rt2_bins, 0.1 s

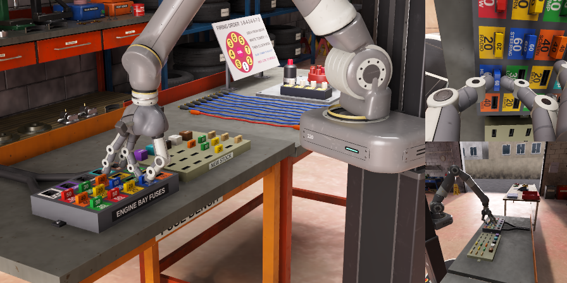R 441 -309 42, 2 -6 -100, 37 -93 6, 6, tips 0 -15 174, 30 95 177, 0 15 177, -30 95 177. Base. Camera 1146 988 563, -55 -78 -29, -82 58 -2

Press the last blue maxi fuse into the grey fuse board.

0 128 128 130 128 128 128 236 128 127 128 128 128 128 128 128 128 128 128 128 128 128 128
